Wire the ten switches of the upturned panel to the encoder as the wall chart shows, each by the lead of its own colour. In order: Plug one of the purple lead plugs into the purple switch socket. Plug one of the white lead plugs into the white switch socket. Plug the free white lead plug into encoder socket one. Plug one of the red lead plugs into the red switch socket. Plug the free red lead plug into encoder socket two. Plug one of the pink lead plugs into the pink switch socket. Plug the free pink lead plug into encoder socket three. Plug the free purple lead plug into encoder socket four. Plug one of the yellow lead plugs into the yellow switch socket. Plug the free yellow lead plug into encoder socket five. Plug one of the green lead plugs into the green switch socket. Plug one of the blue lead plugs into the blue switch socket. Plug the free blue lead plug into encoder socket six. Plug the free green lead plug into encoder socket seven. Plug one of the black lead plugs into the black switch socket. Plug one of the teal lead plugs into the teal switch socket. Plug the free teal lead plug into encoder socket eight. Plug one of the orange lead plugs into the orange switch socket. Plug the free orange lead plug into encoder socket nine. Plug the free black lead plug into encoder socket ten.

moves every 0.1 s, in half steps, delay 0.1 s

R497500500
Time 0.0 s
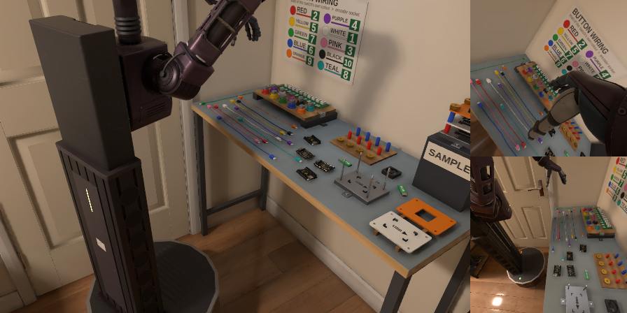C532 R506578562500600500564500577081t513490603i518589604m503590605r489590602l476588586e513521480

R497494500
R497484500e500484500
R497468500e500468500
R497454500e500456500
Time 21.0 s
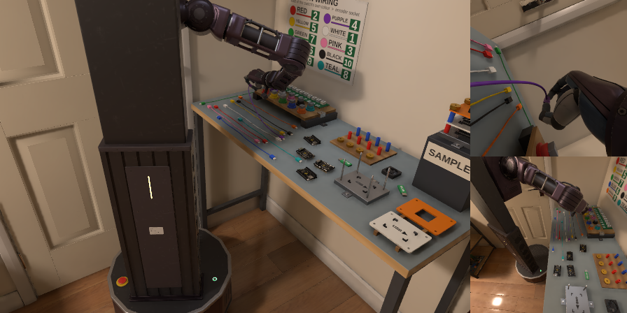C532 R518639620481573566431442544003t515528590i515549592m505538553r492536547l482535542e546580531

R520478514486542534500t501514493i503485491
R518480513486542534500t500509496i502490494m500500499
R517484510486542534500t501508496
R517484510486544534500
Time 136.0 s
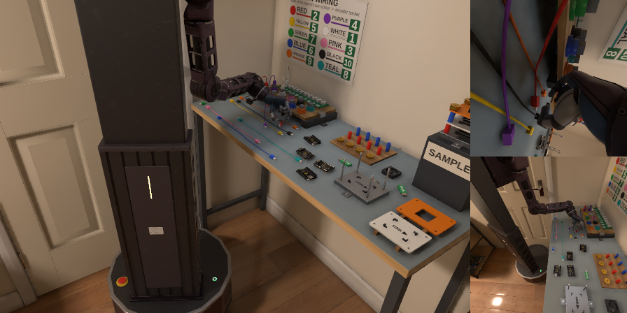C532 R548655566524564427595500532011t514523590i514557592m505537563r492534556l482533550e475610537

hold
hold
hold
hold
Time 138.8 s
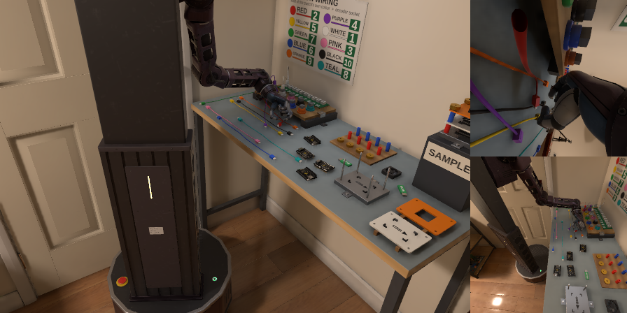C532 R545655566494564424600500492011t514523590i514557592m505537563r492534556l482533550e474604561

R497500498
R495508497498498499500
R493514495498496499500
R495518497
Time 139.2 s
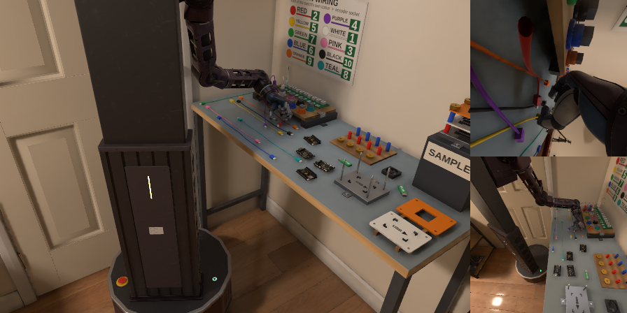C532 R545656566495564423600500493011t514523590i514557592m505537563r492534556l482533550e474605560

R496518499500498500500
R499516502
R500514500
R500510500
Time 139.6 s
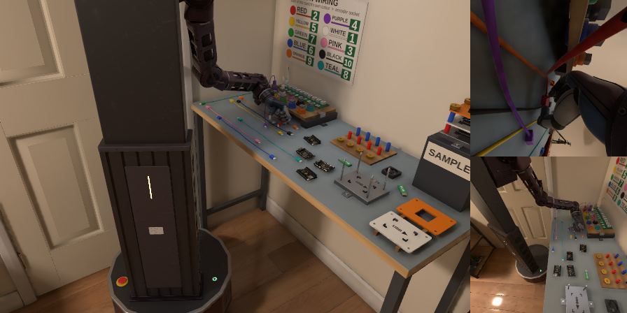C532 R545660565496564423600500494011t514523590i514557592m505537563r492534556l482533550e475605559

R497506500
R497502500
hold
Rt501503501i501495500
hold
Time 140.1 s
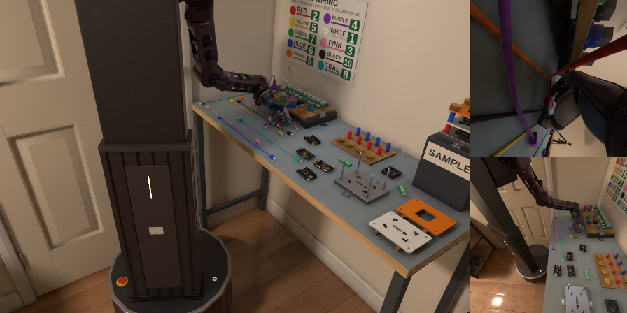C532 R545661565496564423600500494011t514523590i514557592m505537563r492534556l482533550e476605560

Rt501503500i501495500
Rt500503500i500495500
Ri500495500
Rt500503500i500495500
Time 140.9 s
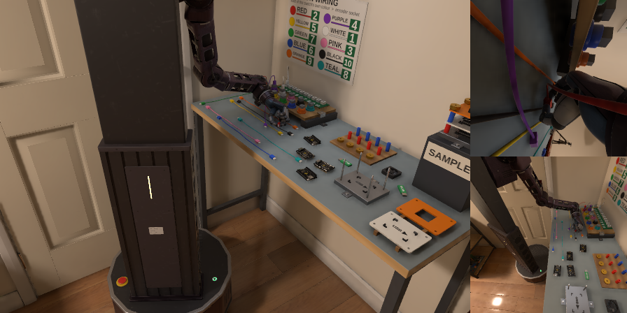C532 R545661566496564423600500494002t514527591i516546593m505536562r492534556l482533550e476605560

Rt503518489i503484488m500500497
Rt504519489i504483488r500500497l501500498
Rt503517491i502485490m500500497l501501498
Ri503485490m500500497r500500498
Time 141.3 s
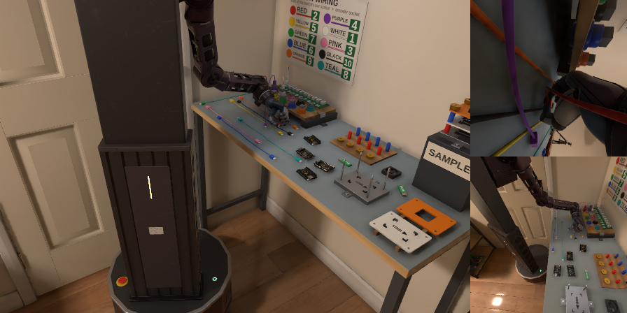C532 R545661565496564423600500494000t513528590i516545592m505537560r492534554l482533548e476605560

Rr500500498l500500498
Rm500500497r500500498l500500498
hold
Rm500500498r500500498l500500498
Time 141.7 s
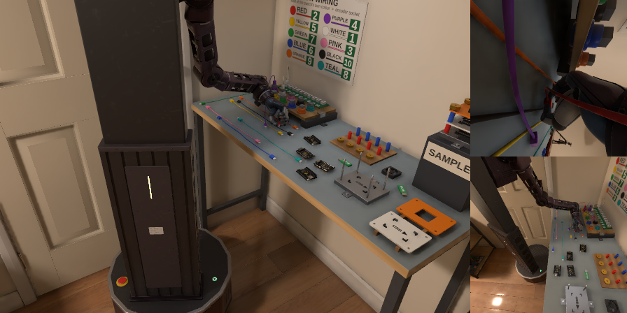C532 R545661566496564423600500494000t512528591i516545592m505537557r492534551l482533546e476605560

R498496499500496500500m500500498r500500498
R498492499500488500500e492510477
R497488500500478500500e486514461
R497486500500470500500t504512493i503489492m500501498r500501498l500501499e483518448
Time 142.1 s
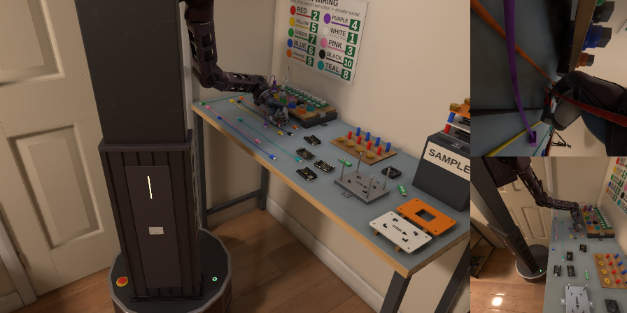C532 R545661566498564423600500498000t512528591i516545592m505537554r492534549l482533544e475606558

R498484503501462498500t504509495i502491494e482518436
R498482503501454498500t503510495e487520418
R499480502500450500500r499501499l500501499e498516403
R497482500500446500500t503512494i503489493e511510395
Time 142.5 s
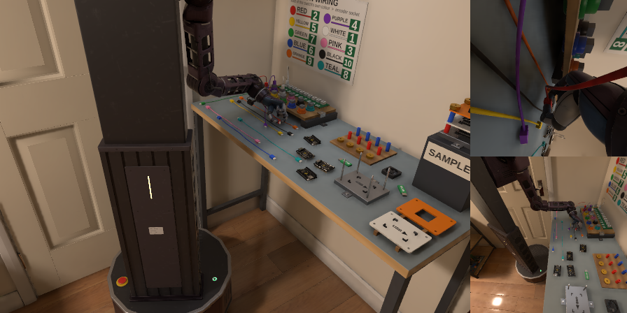C532 R545657566518564425597500523001t513528591i516545592m505538552r492534547l482534543e471609545

R501470506501458498500t503514492i503488491r499501500e524504414
R507452515503482495500t503516491i503486490r500501500e524500459
R514438525511508488500t504517490i504485488e517500507
R522434535519524479500t503516491i503486489e507500542
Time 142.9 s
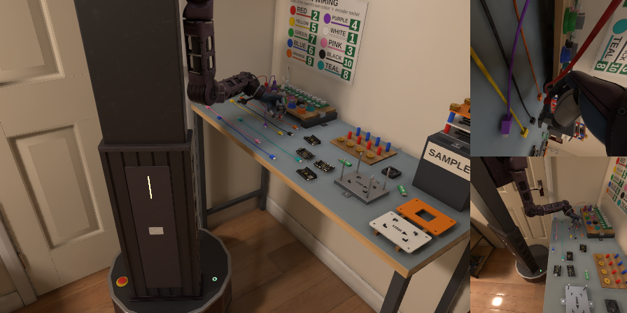C532 R546651568538564433588498548001t513528590i516545592m505538552r491535547l482535543e474610529

R523438536527530472500t503511494i502490493r500501499e498498555
R521446532530528468500t503510495i502491494
R516454526531526466500t503512494i502489493
R512460518533524464500t503514493i503488492
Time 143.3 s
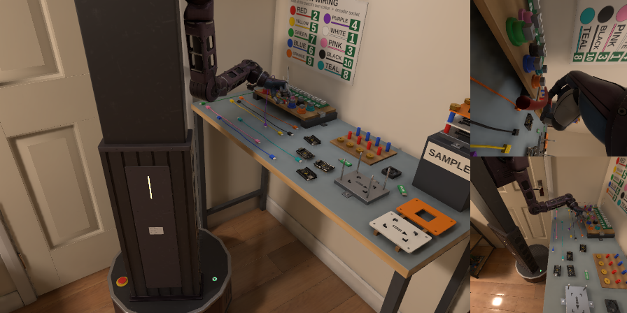C532 R551639575538569438592476530001t513528590i516545592m505538552r492536546l482535542e475610538

R508464513537520465500t502509496i502492495
R505470511539516466500
R503474510542516468500e503500500
R503478507544514472500
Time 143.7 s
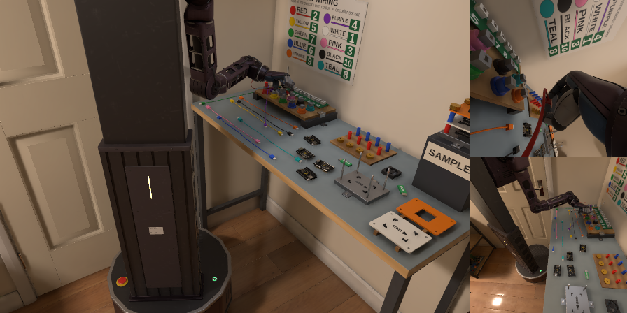C532 R553632578547573450586450507001t513528591i516545592m505538552r492536546l482535542e474610541

R503482507546514476500
R503486507547512479500e500500497
R503488507550514481500e503500500
R503490507549514486500e503500500
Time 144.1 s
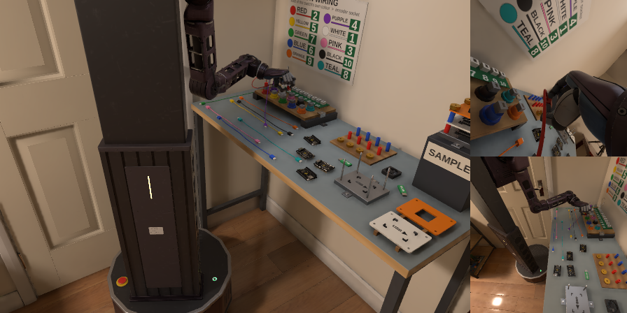C532 R554629581555577469576438481001t513528591i516545592m505538552r492536546l482535542e474610541

R504494508550514491500e501500506
R505496511551516494500e501500508
R506498512553516498500e501498513
R508500513550518501500e501498516
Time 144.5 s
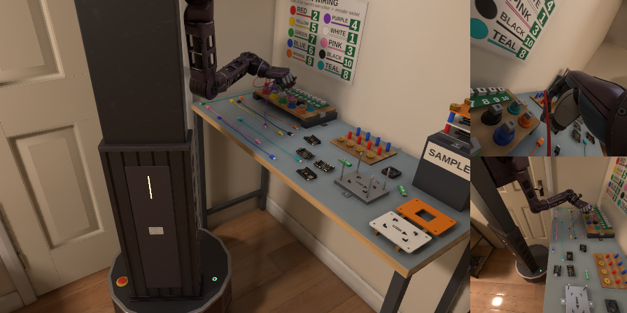C532 R556627583559580492568445452001t513528591i516545592m505538552r492536546l482535542e474610542

R508504513549518503500e503496517
R510508514550520506500e502496521
R510512514549520507500e501496523
R508520516547522509500e505496521
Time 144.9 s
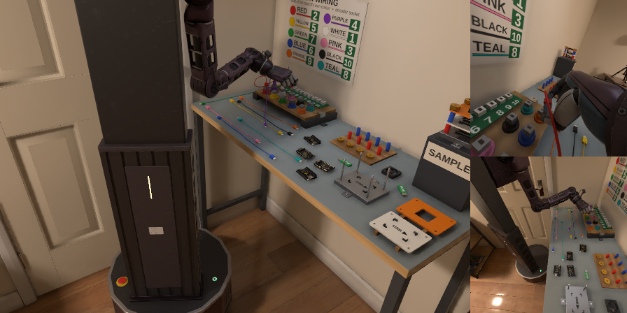C532 R558628586558580513561468427001t513528591i516545592m505538552r492536546l482535542e475609545

R507526515545522510500e507496517
R506530512539520508500
R504534508527514507500
R502536504513506502500
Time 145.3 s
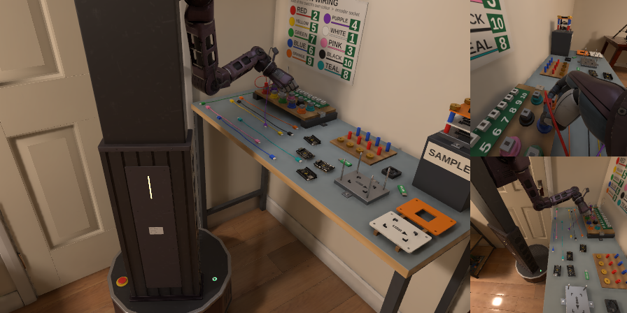C532 R560633590557577529550496413001t513528591i516545592m505538552r492536546l482535542e476608549

R499528502504502501500
R498514499
hold
hold
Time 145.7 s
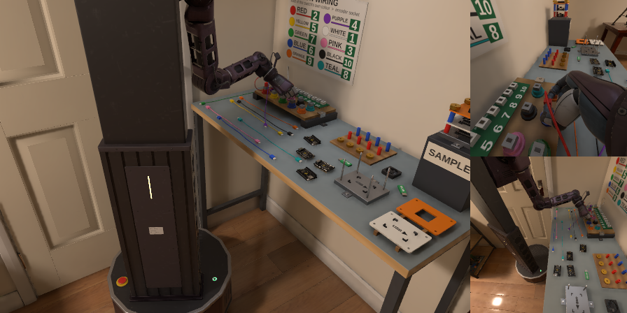C532 R560639591557576532547502412001t513528591i516545592m505538552r492536546l482535542e476608550

hold
R497502500496506499500e499494519
R497506500491514499500
R497508500491514499500e500490532
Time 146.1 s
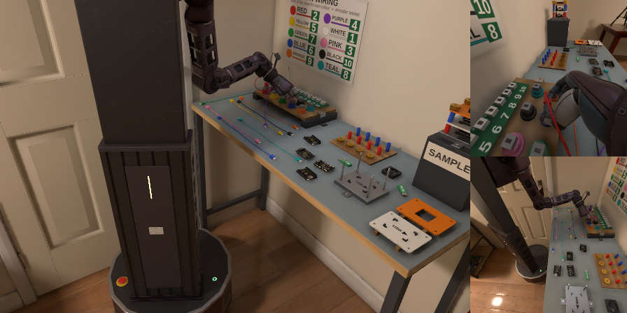C532 R560639590557577529545501410001t513528591i516545592m505538552r492536546l482535542e476608551

R499508502494510498500e499494526
hold
R498502499
hold
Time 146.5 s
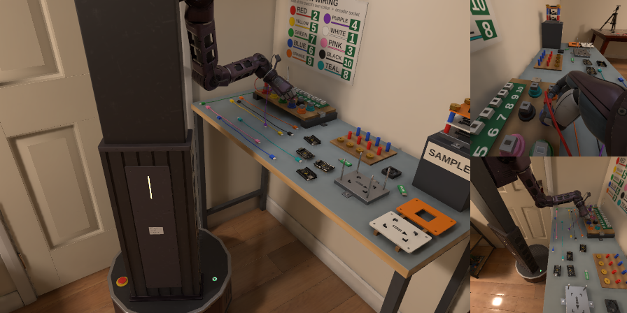C532 R560641590560577523539497408001t513528591i516545592m505538552r492536546l482535542e475606556

hold
R498500499505498496500
R500500497509494491500e500508473
R500500497510494490500
R500500497507496493500e507506473
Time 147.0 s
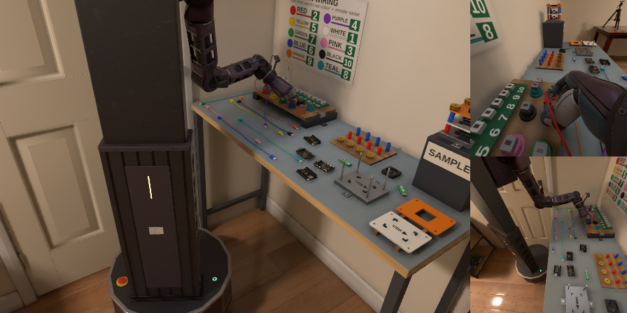C532 R561641590562574527541499409001t513528591i516545592m505538552r492536546l482535542e475607554

hold
hold
hold
R497498500495502504500t503510496i502491495
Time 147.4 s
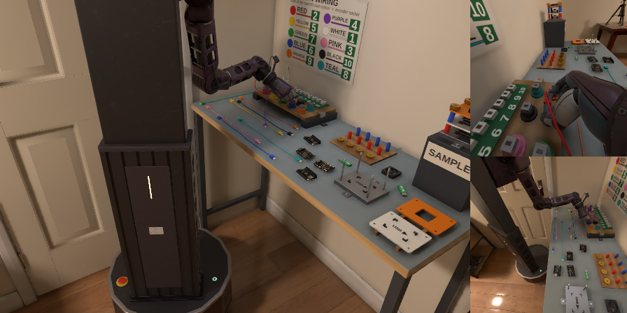C532 R561641590563572529542500409001t513528591i516545592m505538552r492536546l482535542e476608550

R497498500490506510500e500492527
R497498500490506510500
R496498502494504505500e494492525
R497498500496502502500
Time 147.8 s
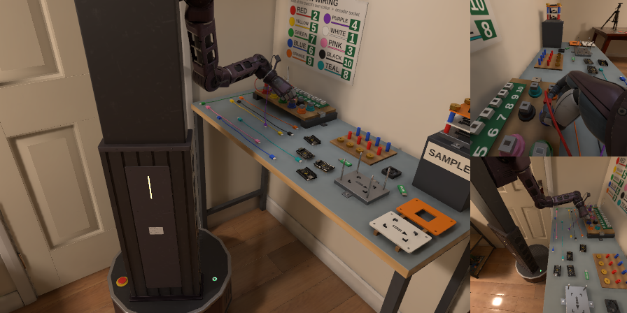C532 R560641590560577524540498408001t513528591i516545592m505538552r492536546l482535542e476607554

hold
hold
R498498499502498504500
R498498496504494505500
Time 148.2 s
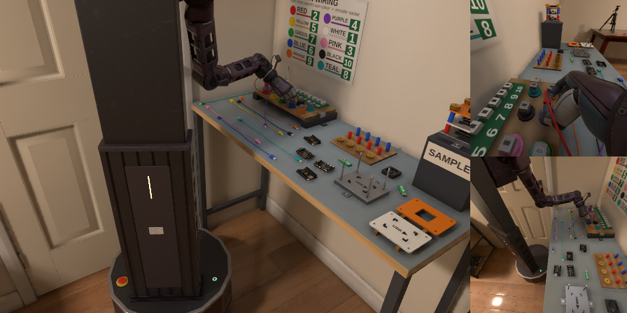C532 R560641590559577523539497408001t513528591i516545592m505538552r492536546l482535542e475606556

R498502496
R497504498
R498506499500498500500
R500504500500496500500
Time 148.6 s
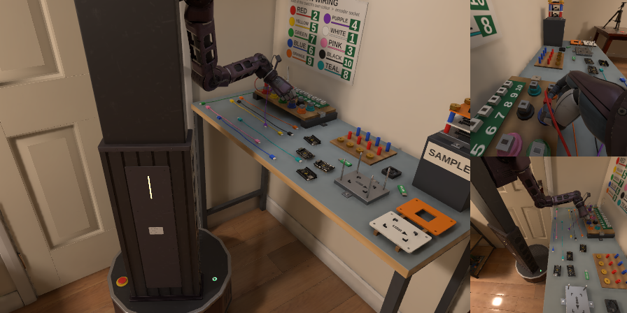C532 R560642590557578525541499409001t513528591i516545592m505538552r492536546l482535542e475607555

R500504500497492500500t502511495i502490494
R497506500496488499500t502513493i502488492e506508477
R497506500497486498500t503515492i503487491
R498508499497488498500t503517491i503485489
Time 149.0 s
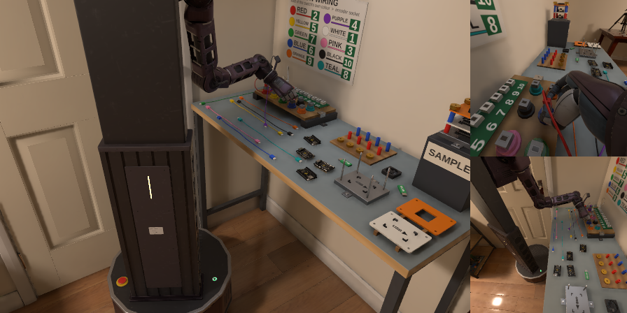C532 R560642590555579527547498412001t514528591i516545592m505538552r492536546l482535542e475607553

R498506499497496498500t502518490i503484488
R497508500495500497500t503520488i504482486
R497508500497502498500
hold
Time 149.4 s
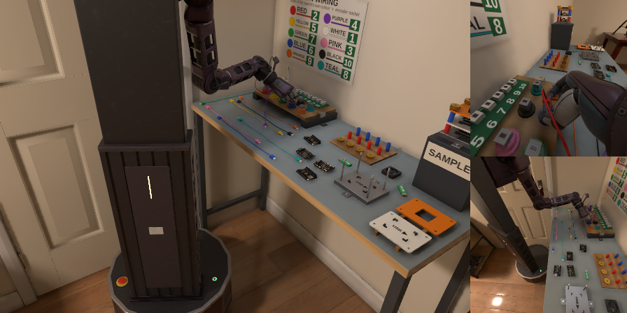C532 R560642590556578527550495413001t515528590i516545592m505538552r492536546l482535542e476608551

hold
R498502499
R498498499500500500500
R498496499
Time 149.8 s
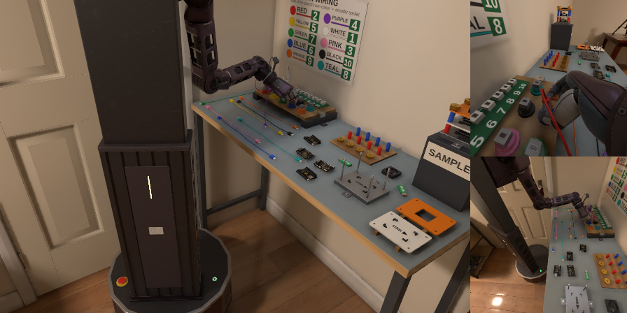C532 R560642590556578527549495413001t515528591i516545592m505538552r492536546l482535542e476608551

R498494499
R498494499t502516492i503485490
Rt501511495i502490494
Rt501510495
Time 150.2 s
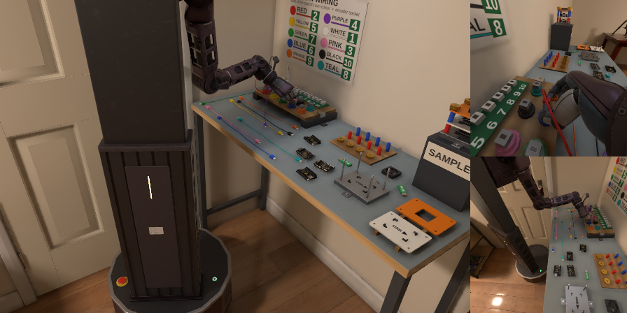C532 R560641590556578527549495413000t514528591i516545593m505538552r492536546l482535542e475608551

R498498499
hold
hold
hold
R497500500511502491500e503504482
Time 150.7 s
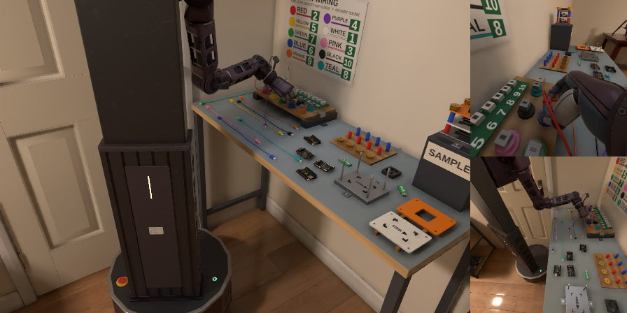C532 R560641590556578527549495413001t514528591i516545593m505538552r492536546l482535542e475608551

R496500499521504481500e503506468
R496500499521504481500
R497500498514504488500
hold
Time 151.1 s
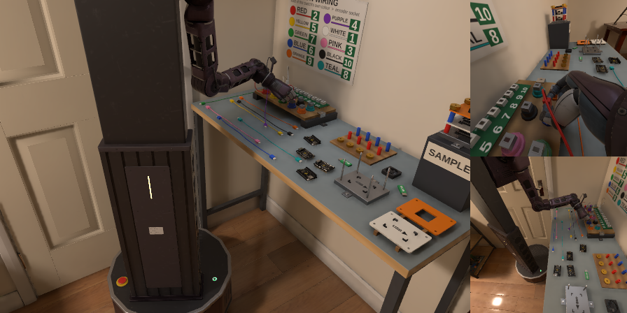C532 R560641590565568534547500412001t514528591i516545593m505538552r492536546l482535542e475609546

hold
R497500500
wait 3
R497500500501500498500
R497502500
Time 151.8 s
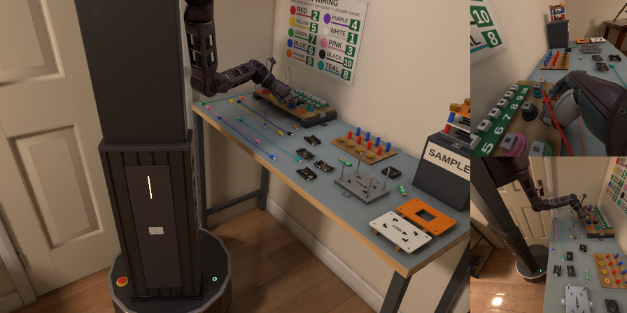C532 R560641590566567535546500411001t514528591i516545593m505538552r492536546l482535542e475609546

R497504500
R497506500
R499506502500496500500
R500506500498492499500t502513494i503488492
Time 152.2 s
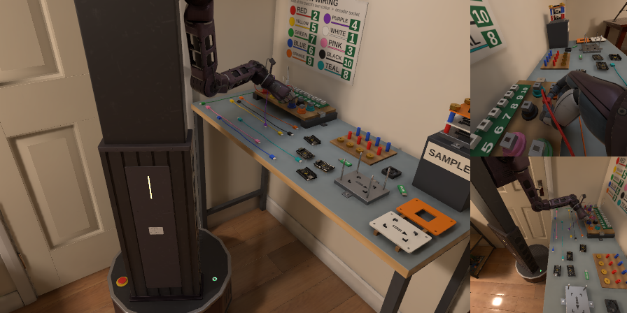C532 R560642590566566535546501411001t514528591i516545593m505538552r492536546l482535542e475609546

R498508499497488498500t502514493i503486491
R497508500496488499500t502516492i504485489
R497508500496488499500t502518490i504484488
R497508500494494498500t502519489i504482486
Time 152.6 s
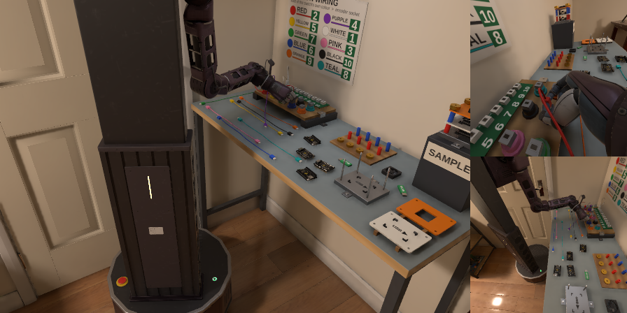C532 R560642590565566539552499415001t515528591i516545593m505538552r492536546l482535542e475609543

R497508500495500497500t502520488
hold
hold
R496508499507504493500
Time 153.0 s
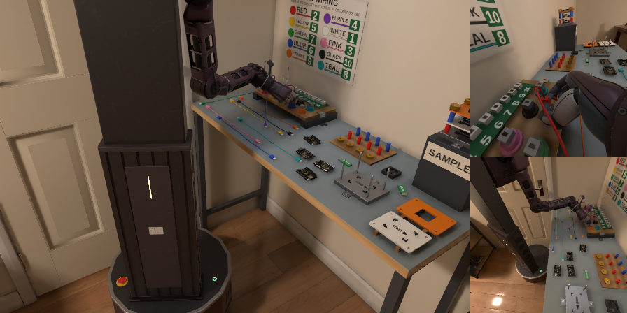C532 R560642591565566538554495416001t516528591i516545593m505538552r492536546l482535542e475609543

R494510498512504486500
R493512500507500480500
R493512500499496477500
R494512501493494483500
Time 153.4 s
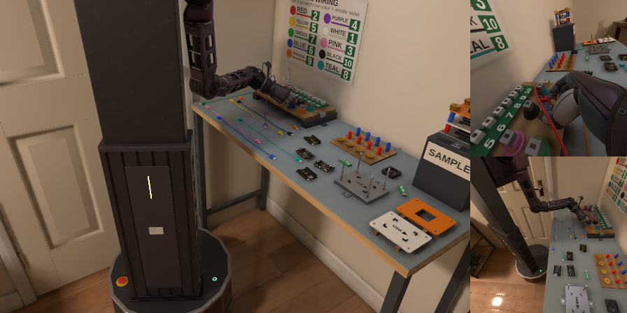C532 R560642591571558540552495415000t517528591i516545593m505538552r492536546l482535542e475610542

R494510501491494491500
R496510499503496502500
R497510498515500510500e501502488
R497510498520508514500e506502495
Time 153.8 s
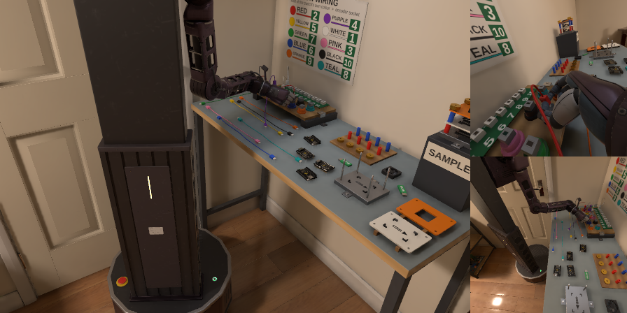C532 R560643591573554542555489417000t518529591i516545593m505538552r492536546l482535542e475610540

R497510498515514510500e505500506
R496510499503510502500
R494508501494502498500
R494508501492498497500
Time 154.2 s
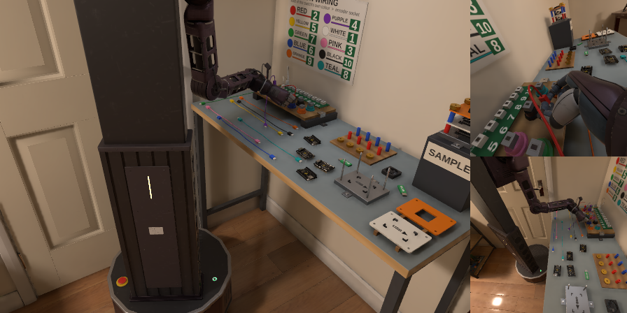C532 R560643590573554543550501413000t518528591i516545593m505538552r492536546l482535542e476610540

hold
R496506499
Rt498520488i504481485
hold
